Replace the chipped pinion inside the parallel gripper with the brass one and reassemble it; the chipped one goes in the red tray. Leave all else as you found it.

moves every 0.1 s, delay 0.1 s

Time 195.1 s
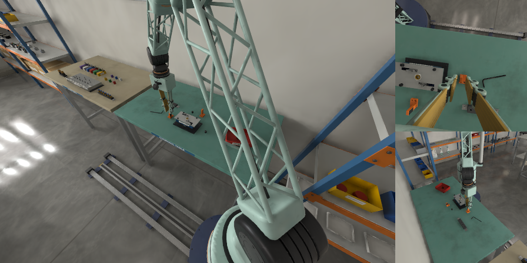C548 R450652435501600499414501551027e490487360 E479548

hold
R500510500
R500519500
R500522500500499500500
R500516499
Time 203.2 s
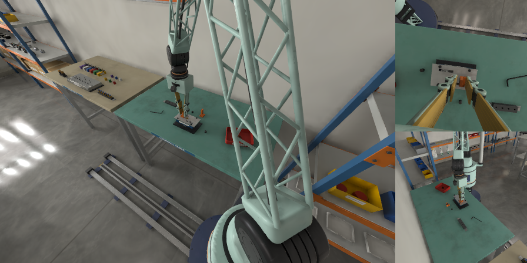C548 R476646422500600500414500551027e507473351 E479548

R520472513
R533491524499500500500
R542508531
R543518531
R541524531
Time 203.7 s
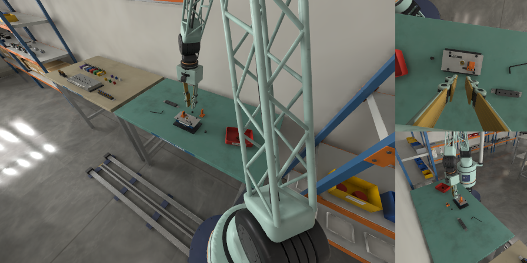C548 R490639433499600499414500551027e515471352 E479548

R540525529
R531524522
R521522515
R510514508
hold
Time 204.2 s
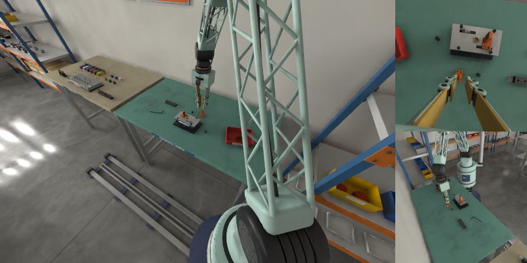C548 R506652445499600498414500551027e523481366 E479548

hold
hold
R500510500501501499500
R500519500500502500500
R500522500500502500500
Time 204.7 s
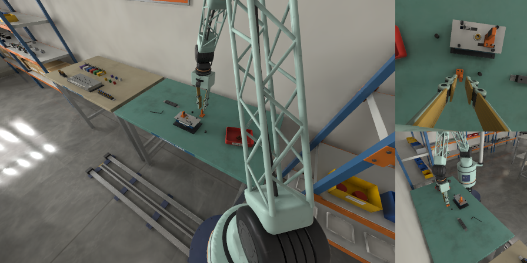C548 R506656445500600500415500552027e523483369 E479548

R501517500
R500508499
R500504500
hold
R500500500500500500481
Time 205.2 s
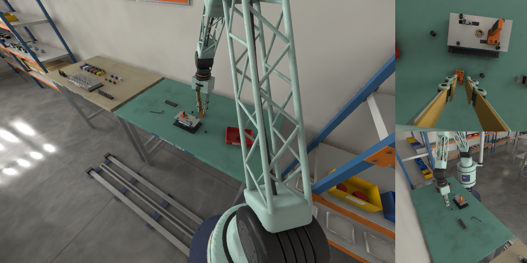C548 R506661445500600500415500553027e522486371 E479548

hold
hold
hold
R500500500500500500496
hold
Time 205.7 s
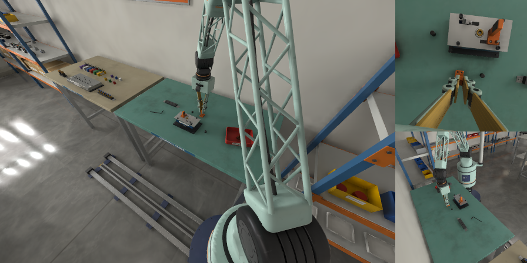C548 R506661445500600500415500553010e522486371 E479548

hold
R500500500500500500504
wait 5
R500485500
R498471498
R492463489
R485467479
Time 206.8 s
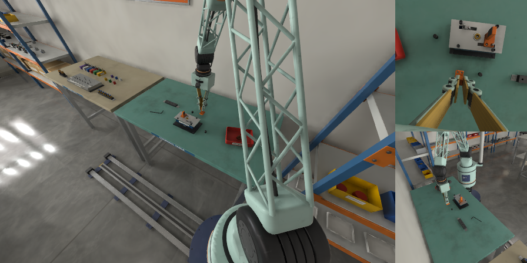C548 R506653444500600500415499553010e523482368 E479548

R479474469499499499500
R475480463
R473486461499499500500
R474487463498499501500
R479492470498499501500
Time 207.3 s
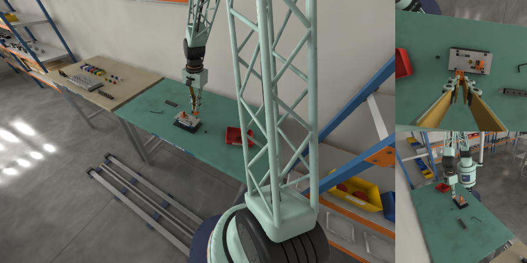C548 R494641427501600502415500552010e518470351 E479548

R484498477
R492500488
hold
hold
hold
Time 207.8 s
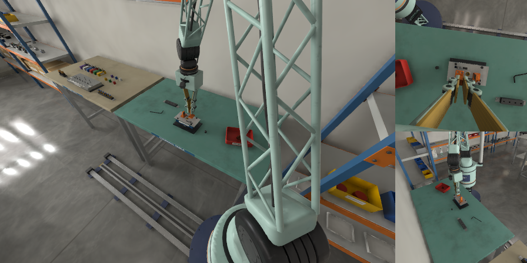C548 R489639418500600500414500551010e515466344 E479548

R498491497
R496485494
R496496492
R498516494
R499523498
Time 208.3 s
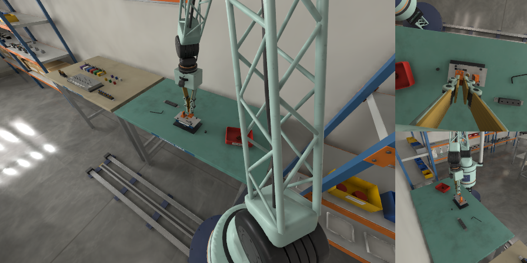C548 R487637416500600500414500551010e515465342 E479548

R500516500
R500508500
hold
hold
hold
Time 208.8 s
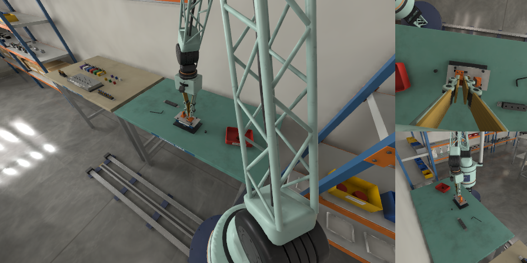C548 R487643416500600500414500552010e514467346 E479548

R500507500
R500513500
R500511500
hold
hold
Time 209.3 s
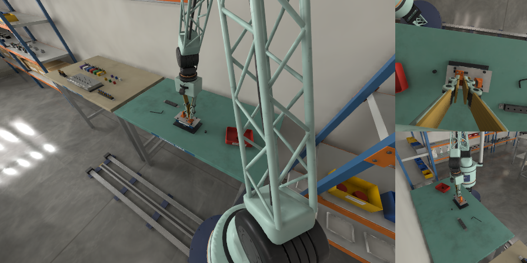C548 R487647416500600500414500551010e513469348 E479548

hold
hold
R500500500500500500517
hold
hold
hold
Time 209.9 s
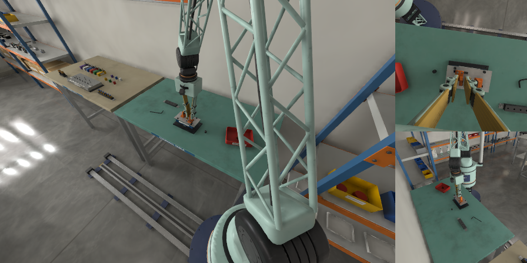C548 R487647416500600500414500551027e513469348 E479548

hold
hold
R500485500
R500472502
R501471512
R502485525
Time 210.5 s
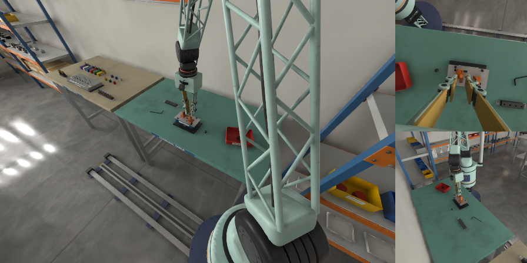C548 R487639417500600501414500551027e514466345 E479548

R503505536
R503521540
R502531544
R503530543
R504529542
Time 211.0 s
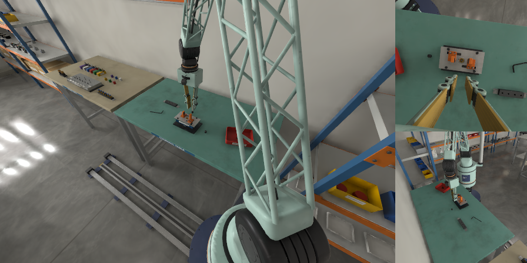C548 R489647438500600498414501552027e514479361 E479548

R503530540
R502528530
R501524519
R501513508
hold
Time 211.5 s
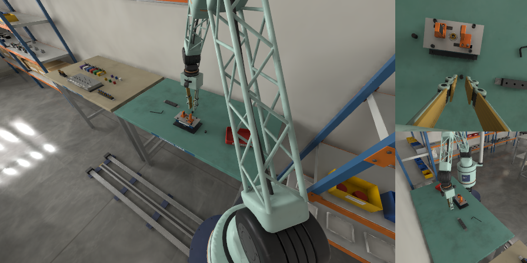C548 R489659452500600498414501552027e513490373 E479548

R500500500
hold
hold
hold
R500507500
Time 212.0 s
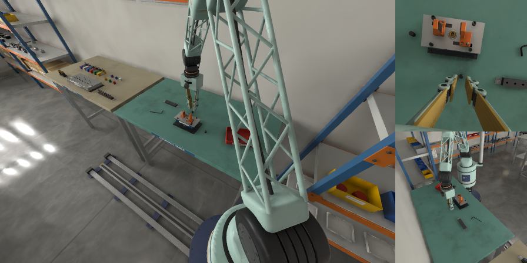C548 R489660452500600500414500551027e512490373 E479548

R500514500
R500517500
R501514499
R501508499
hold
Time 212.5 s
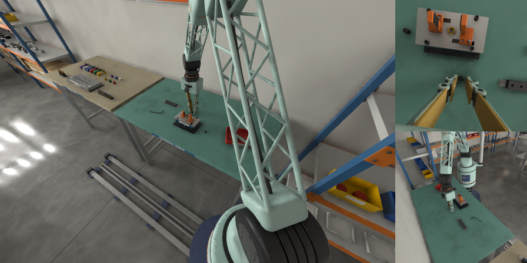C548 R490667452500600500414500551027e512494376 E479548

R500499500
R500500500500499500483
hold
R500500500500500500500
hold
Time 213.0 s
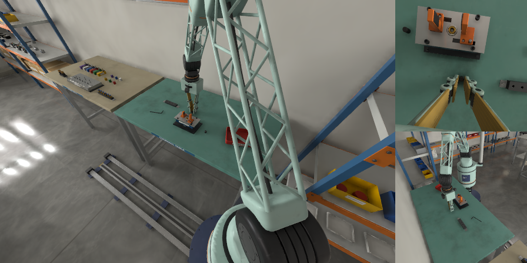C548 R490666452500600500414500551014e512494376 E479548

hold
hold
R500500500500500500495
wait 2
R496489494
R491477488
R486468479
R484468475
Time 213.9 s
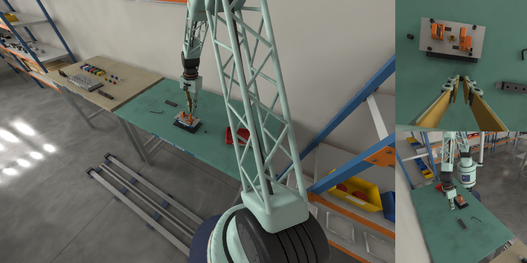C548 R487660448500600501414499551014e511490373 E479548

R482468471
R482470473
R484478477
R488485482
R494494490
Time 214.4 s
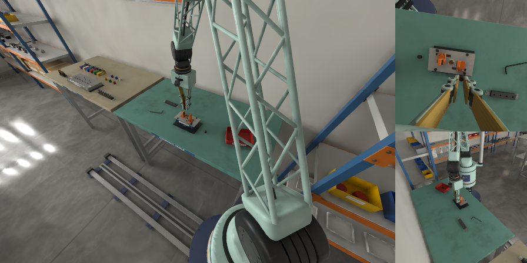C548 R478645434500600501414500551014e508476355 E479548

R498498497
hold
hold
R497500496
R495502492
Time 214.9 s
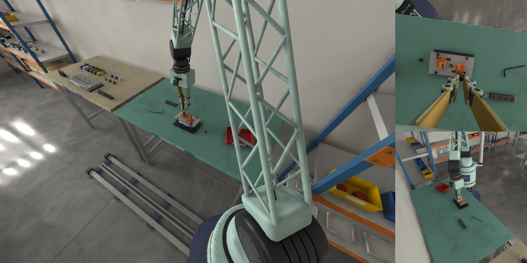C548 R478644433500600500414500551014e508476355 E479548

R495510493
R498517498
R500514500
hold
hold
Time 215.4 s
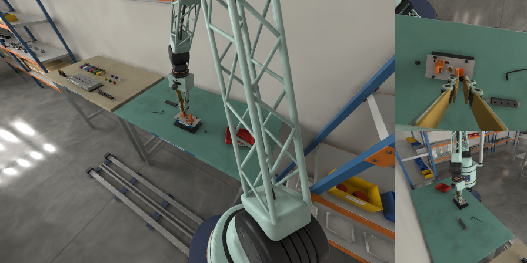C548 R476649431500600500414500551014e506478357 E479548

hold
hold
R500503500
R500505500500500500510
R500505500500500500507
hold
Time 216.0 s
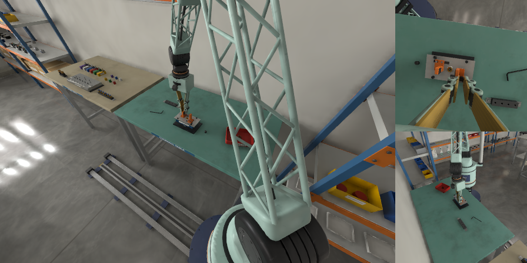C548 R476650430500600500414500551014e506478357 E479548

hold
R500499500
R500493500
R500488500
R500490500
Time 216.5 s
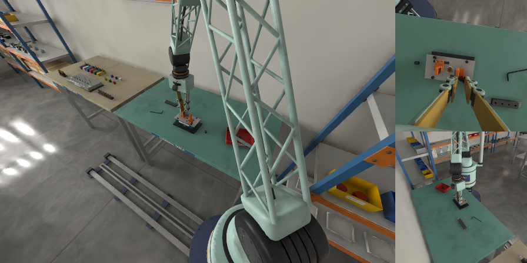C548 R476650430500600500414500551021e506478357 E479548

hold
hold
R500500500500500500479
hold
hold
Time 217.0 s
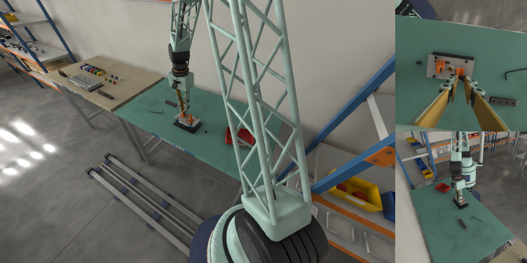C548 R476647431500600500414500551018e507477356 E479548

hold
hold
hold
hold
R500503500
R500507500
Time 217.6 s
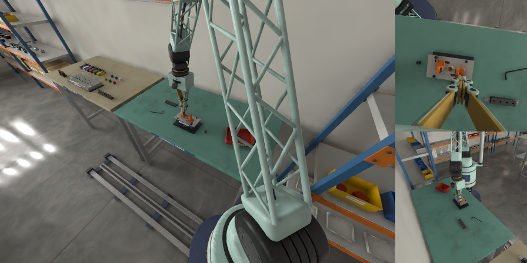C548 R476648431500600500414500551000e506477356 E479548

R500509500
R500512500
R500516500
R500518500
hold
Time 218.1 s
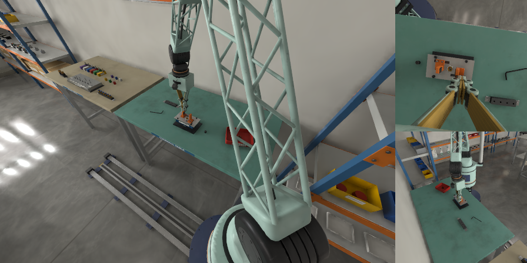C548 R476648431499600500414500551000e506477357 E479548

R500518499
hold
hold
R500503499
R501487499500500499521
R504468496
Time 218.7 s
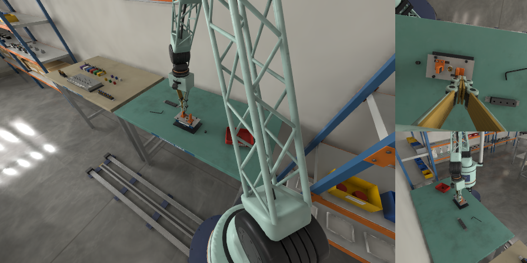C549 R476648430500600500414500551000e507476355 E479548

R510458491
R522473480
R533494470
R538505465
R538505464
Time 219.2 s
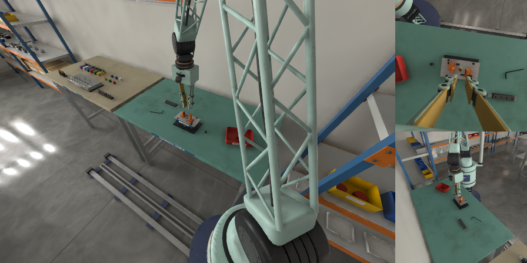C548 R487636421500600501414499551027e516465343 E479548

R538506465
R538507465
R536512467
R532519470
R520533481
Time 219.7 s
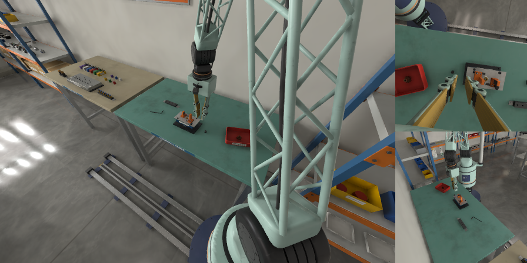C548 R507641403499600501414498551027e526460337 E479548

R508543493
R501542500
R500531499
R500515499
R500505500
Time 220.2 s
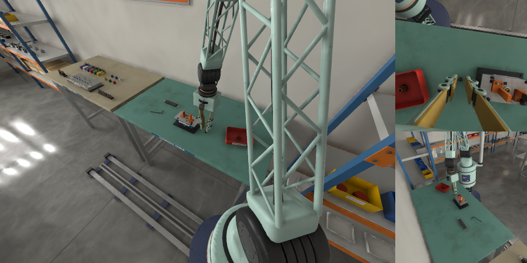C548 R511659399500600500414500551027e523468350 E479548

hold
hold
R500508500
R499515499
R499517500
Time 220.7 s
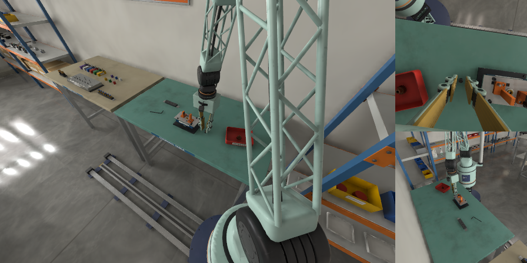C548 R511662400500600500414500551027e522471353 E479548

R500513500
hold
R500503500
hold
R500500500500500500484
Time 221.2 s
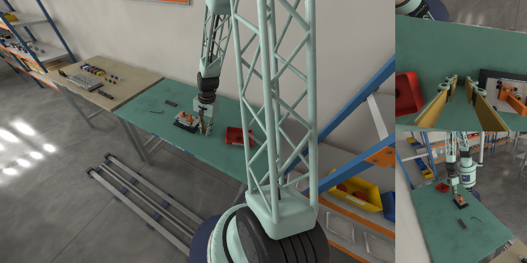C548 R511666399500600500414500551027e522473356 E479548

hold
hold
hold
hold
hold
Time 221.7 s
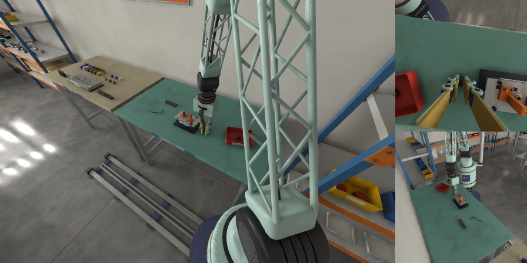C548 R511666399500600500414500551014e522473356 E479548

hold
R500500500500500500495
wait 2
R498487501
R496474502
R490464503
R482463506
R474464508
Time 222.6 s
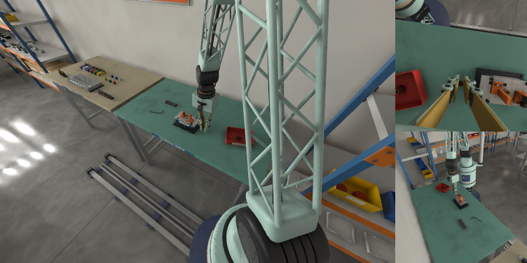C548 R508655400500600500414500551014e522465345 E479548

R468469511
R465474513
R466478512
R472488510
R479497508
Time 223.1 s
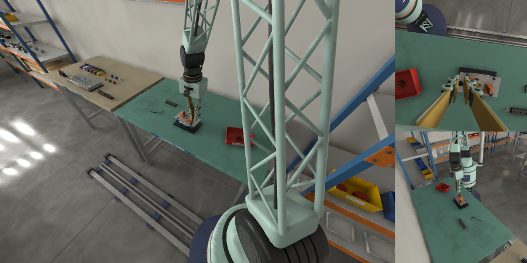C548 R493641406502600500414501551014e516462338 E479548

R488501504
hold
R501500500
hold
hold
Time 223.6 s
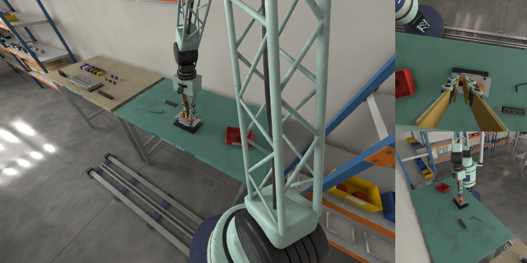C548 R487640407500600500414500551014e514463339 E479548

hold
R499511500
R499522500
R499524500
R500517499
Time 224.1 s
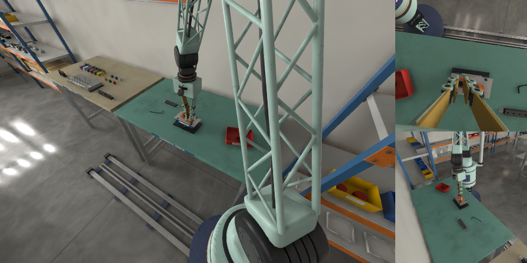C548 R487645407500600500414501551014e513465342 E479548

R500509500
hold
hold
hold
hold
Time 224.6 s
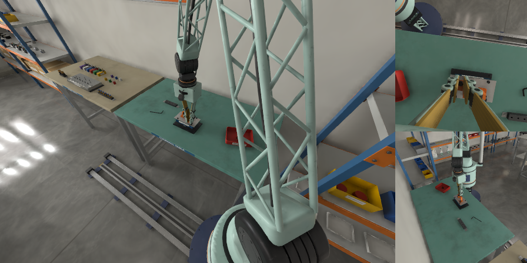C548 R487649407500600500414500551014e512468345 E479548

R500503500
R500506500500500500510
R500505500500500500507
hold
hold
R500499500
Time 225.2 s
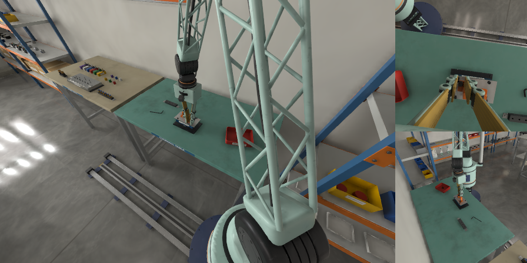C548 R487651407500600500414500551021e511468346 E479548

R500493500
R500488500
R500490500
hold
hold
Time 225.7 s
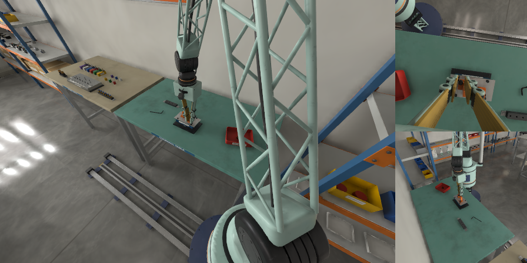C548 R487647407500600500414500551021e512467344 E479548

R500500500500500500479
hold
hold
hold
R500501500
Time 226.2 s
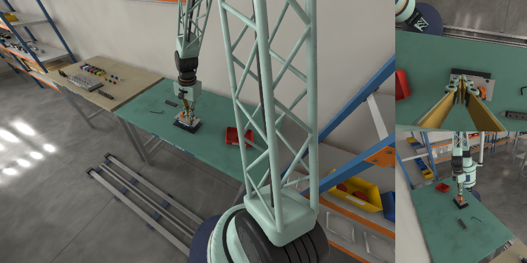C548 R487647407500600500414500551000e512467344 E479548

R500504500
R500507500
R500509500
R500512500
R500515500
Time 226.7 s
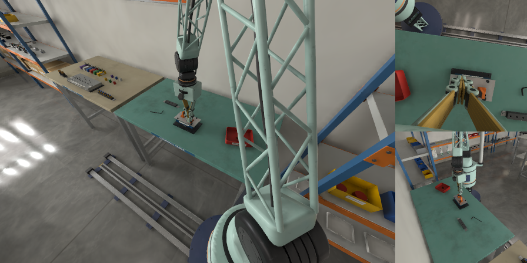C548 R487648408500600500414500551000e512467345 E479548

R500518500
hold
hold
R500501500
R501483501499500501540
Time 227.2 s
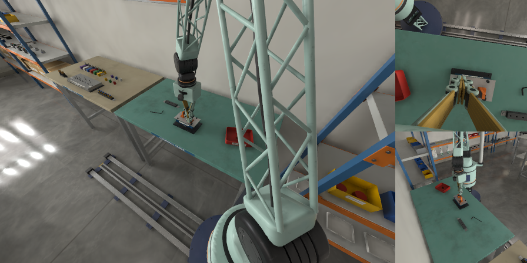C548 R487648408501600501414500551000e512467344 E479548

R502462505499500501540
R504450512499500500540
R508461529499500500540
R512475542500500500539
R513486543
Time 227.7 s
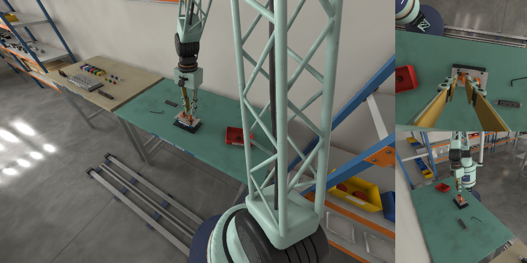C548 R489630416500600500414500551042e518462339 E479548

R510489533
R506494519
hold
hold
hold
